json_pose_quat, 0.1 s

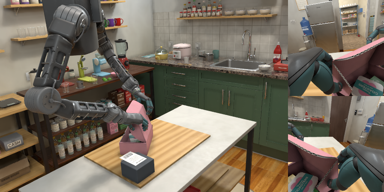R 262 -47 174, 11 48 -87, 97 14 20, 39, tips 17 20 125, 21 75 125, 4 75 126, -12 75 122. L 288 155 171, -3 -49 -87, -89 41 -20, 32, tips 13 -24 124, 20 -72 125, 4 -70 125, -13 -65 122. Base. Camera 358 -1312 768, -4 95 -32, 100 2 -7
{"right": {"position": [0.262, -0.047, 0.174], "rotation": [0.115, -0.615, -0.746, -0.229], "gripper": 0.039, "thumb": [0.017, 0.020, 0.125], "index": [0.021, 0.075, 0.125], "middle": [0.004, 0.075, 0.126], "ring": [-0.012, 0.075, 0.122]}, "left": {"position": [0.288, 0.155, 0.171], "rotation": [0.147, 0.501, -0.827, 0.209], "gripper": 0.032, "thumb": [0.013, -0.024, 0.124], "index": [0.020, -0.072, 0.125], "middle": [0.004, -0.070, 0.125], "ring": [-0.013, -0.065, 0.122]}, "base": [0.000, 0.000, 0.000]}

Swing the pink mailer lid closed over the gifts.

{"right": {"position": [0.251, -0.046, 0.166], "rotation": [0.087, -0.592, -0.751, -0.277], "thumb": [0.017, 0.021, 0.125]}, "left": {"position": [0.274, 0.159, 0.162], "rotation": [0.126, 0.478, -0.830, 0.257], "gripper": 0.030, "thumb": [0.015, -0.025, 0.124], "index": [0.021, -0.070, 0.125]}}
